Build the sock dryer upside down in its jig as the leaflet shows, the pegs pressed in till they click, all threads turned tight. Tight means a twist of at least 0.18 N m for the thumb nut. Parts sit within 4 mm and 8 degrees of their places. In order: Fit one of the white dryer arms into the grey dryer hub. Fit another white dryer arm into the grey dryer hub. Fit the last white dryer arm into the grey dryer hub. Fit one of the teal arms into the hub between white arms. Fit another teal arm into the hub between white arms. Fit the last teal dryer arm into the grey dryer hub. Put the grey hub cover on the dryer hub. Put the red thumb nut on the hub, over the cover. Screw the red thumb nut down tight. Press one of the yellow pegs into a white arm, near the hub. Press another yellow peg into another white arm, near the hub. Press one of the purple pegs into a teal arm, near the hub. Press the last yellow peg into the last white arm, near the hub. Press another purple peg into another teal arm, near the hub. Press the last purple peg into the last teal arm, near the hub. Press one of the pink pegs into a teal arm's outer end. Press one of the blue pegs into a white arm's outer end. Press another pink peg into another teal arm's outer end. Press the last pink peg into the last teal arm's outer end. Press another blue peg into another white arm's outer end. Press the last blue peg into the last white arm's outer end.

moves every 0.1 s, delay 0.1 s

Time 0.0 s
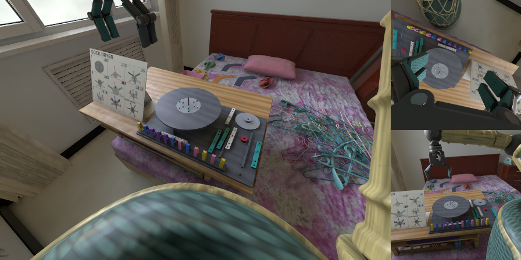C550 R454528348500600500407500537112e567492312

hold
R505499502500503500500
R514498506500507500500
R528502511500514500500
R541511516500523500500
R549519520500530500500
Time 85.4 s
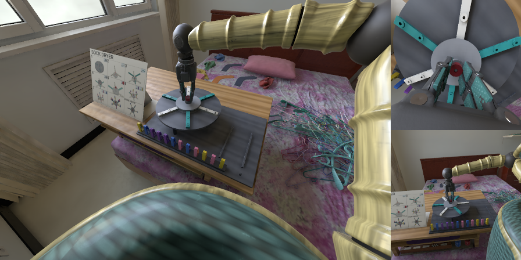C550 R487594386500600499595500470025e588515323

R501500500500551499500
R501500500500550499500
R500500500500551499500
R500500500500549499500
R500500500500542499500
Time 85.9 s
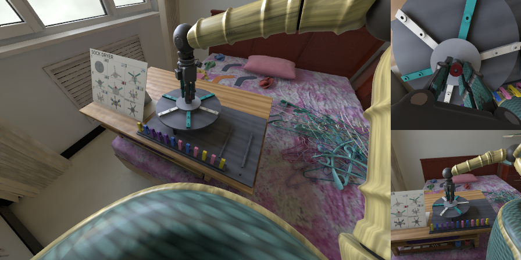C550 R487594385499600500530500405025e580502317

R501500501500532499500
R501500501500518499500
hold
R500500500
hold
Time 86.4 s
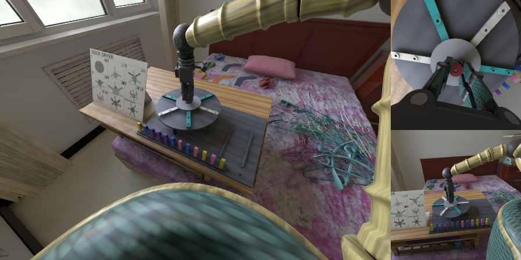C550 R487594386500600499491499400025e576498315

R500500500501498500514
R500500500500487500500
R500500500500474500500
R500501500500462500500
R500500500500453500500
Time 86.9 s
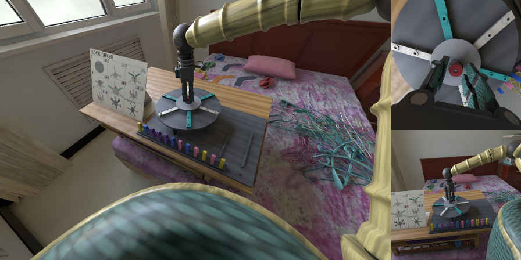C550 R487594385500600500511500401039e579500316

R499499500500450501500
R499500500500450501500
R500501500500450500500
R500500500500449500500
R500500500500449500500
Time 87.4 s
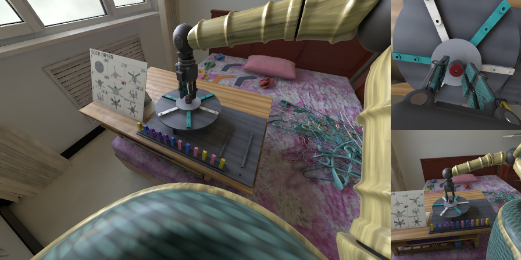C550 R488594386500600500590500457039e588515323

R500500500500449500500
R499500500500449500500
R499500500500449500500e507522508
R500500500500450500500
R500500500500450500500
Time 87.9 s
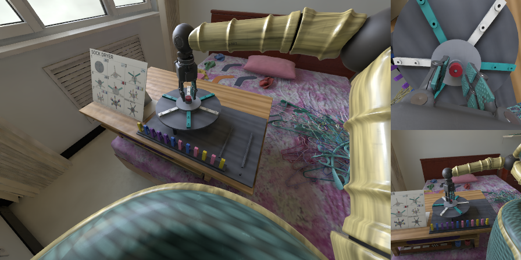C550 R488594386500600500586500550039e592526327

R499500499500449500500
R499500499500449500500
R500500500500449500500
R500500501500449500500e503519506
R500500500500450500500
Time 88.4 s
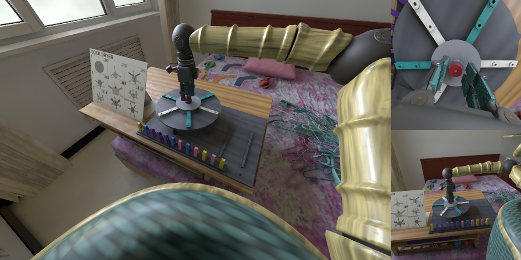C550 R487594385500600500517500598039e594534329

R500500500500450500500
R499500500500449500500
R499500500500449500500
R500500500500449500500
R500499500500451499500e500515504
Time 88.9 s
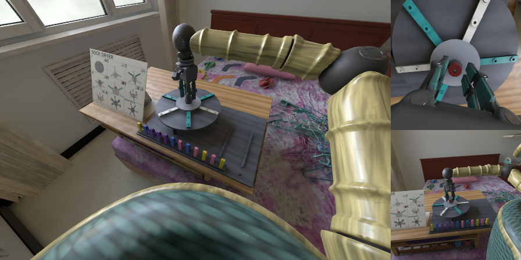C550 R487594386499600500423499563039e595543332

R500500499500458499500
R499501500500470500500
R500500500500495500500
R500500500500520500482
R500500499500537500500
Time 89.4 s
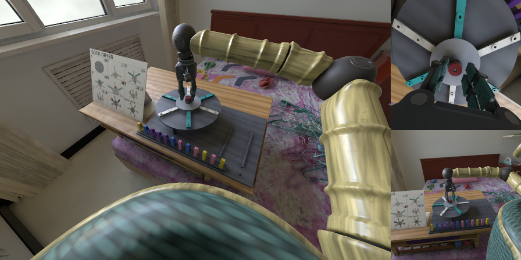C550 R487594386500600500402500518039e595547333

R500500499500547500500
R500499500500551500500
R500499500500551500500
R500500500500550500500e499489497
R500500500500550500500
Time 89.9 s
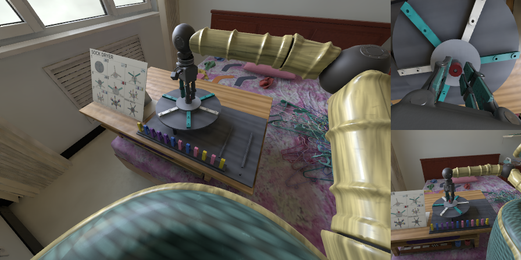C550 R488594386500600500449500586026e595540331

R500500500500551500500
R500500500500551500500
R500500500500551500500
R500500500500551500500
R500500500500551500500e496485495
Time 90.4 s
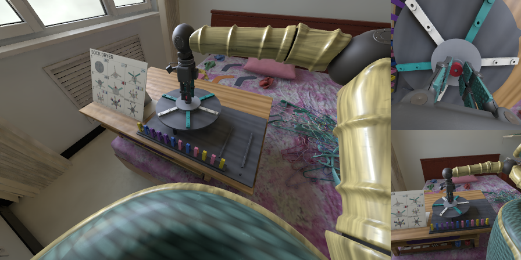C550 R487594386500600500541500591026e593532329

R500500500500551499500
R501500500500551499500
R501500500500551500500
R500500500500551499500
R500500500500551499500
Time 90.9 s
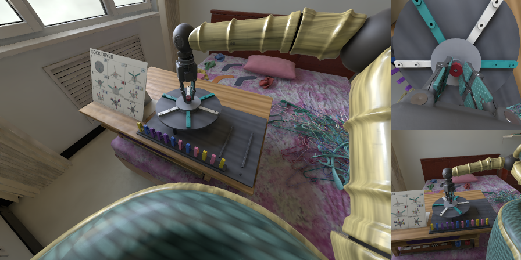C550 R487594386500600499600501508026e590520325

R500501500501551499500
R500501500501551499500e491480492
R500501500500551499500
R501501500500551500500
R501501500500550499500
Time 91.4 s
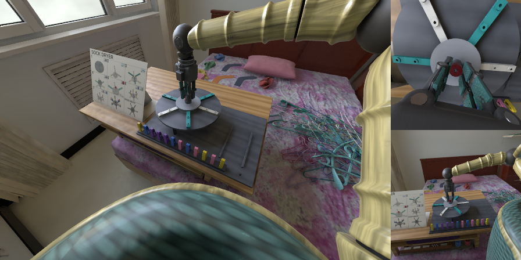C550 R487594386499600500563500422026e584508320

R500501500500549499500
R500501500500542499500
R500501500500532499500
R500501501500518500500
R500501501500506500500
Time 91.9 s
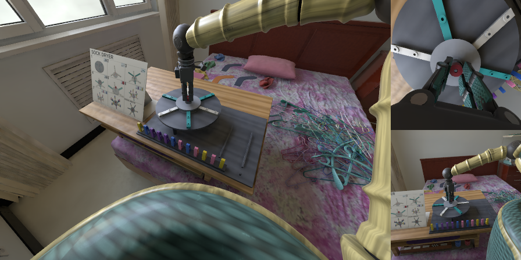C550 R487594385500600500496500400026e578500316

hold
hold
R500500500500500500500
hold
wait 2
R500500500500487500513
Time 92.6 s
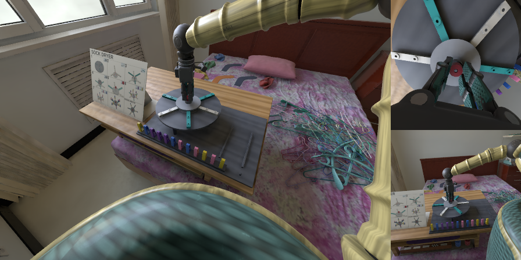C550 R487594385499600500490500401026e578499315

R500501500500472500500
R500501501500461500500
R500500500500453500500
R500500500500449500500
R500500500500449500500
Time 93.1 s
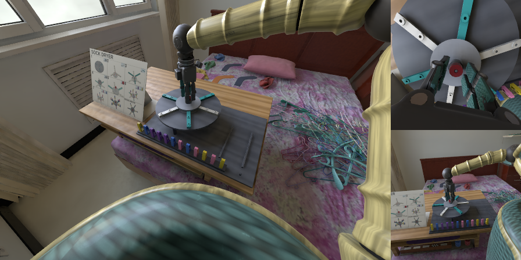C550 R488594386500600500560500420039e584509320

R499500500500449500500
R499500499500448500500
R500500500500448501500
R500500500500449501500
R500500500500449500500
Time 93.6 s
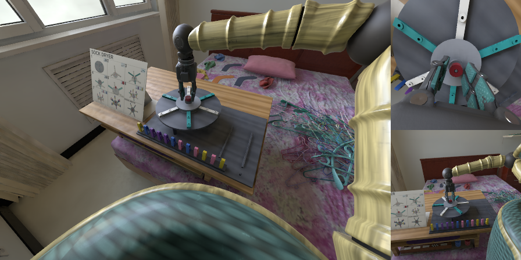C550 R487594386500600500600500505039e590521325

R499500500500449500500
R499500500500449500500
R500500500500449500500
R500500499500448500500e505521507
R500499500500448500500
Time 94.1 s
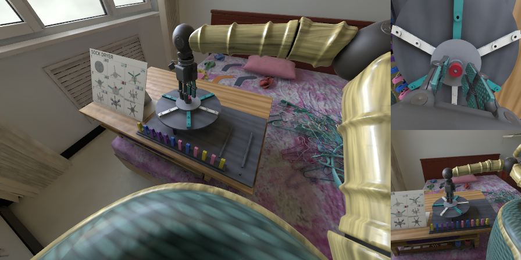C550 R487594385500600500551500586039e593531329

R500500500500449500500
R500500500500449500500
R499500500500449500500
R500501500500449500500
R500500500500448500500
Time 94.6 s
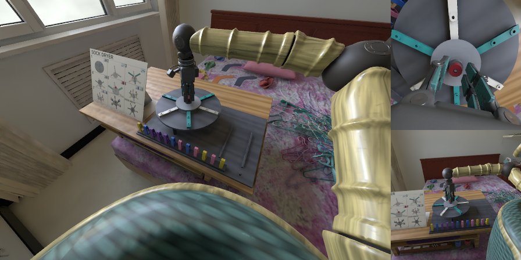C550 R487594386500600500458500591039e595540331

R500500499500448500500e501516504
R499499500500449500500
R500500500500451500500
R499500500500458500500
R500500500500470500500
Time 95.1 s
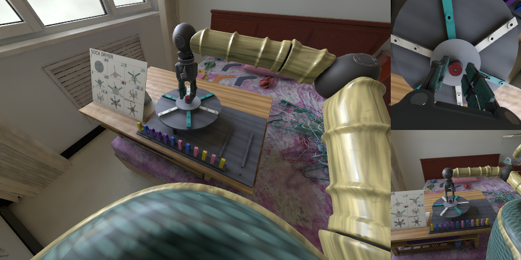C550 R487594386500600500402500522039e595547333

R500500500500494500500
R500500500500519500483e500498500
R500500499500537499500
R500500499500547499500
R500501500500551500500
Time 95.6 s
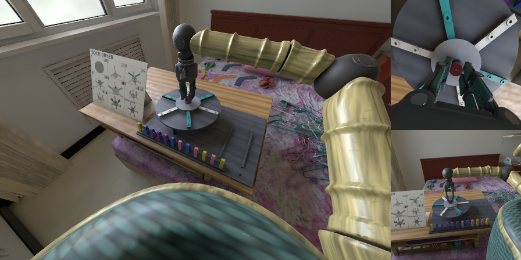C550 R488594386500600500412500548027e595546333

R500501500500552500500e499489497
R500501500500552499494
R499501500500551499500
R499501500500551500500
R500501500500551500500
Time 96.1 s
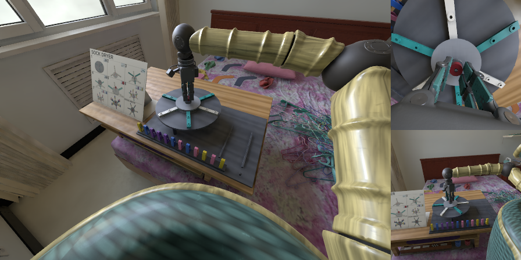C550 R487594386500600500500500600027e594536330

R500501500500551500500
R500501500500551500500e497486496
R500501500500552499500
R500501500500552499500
R500501501500551500500
